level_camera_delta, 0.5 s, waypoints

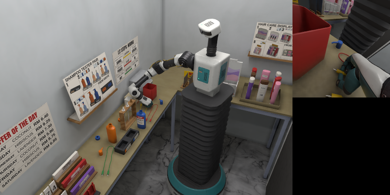R -32 1268 1708, 6 97 24, 97 0 -25, 1, tips 18 33 106, 19 54 107, 6 44 72, -10 40 64, -21 39 57. Base. Camera 1264, -2 57 82, 100 4 0

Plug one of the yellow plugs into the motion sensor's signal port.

R495475494500488504499t500504497i502492495m500500494r500500495l500501496 B500500500
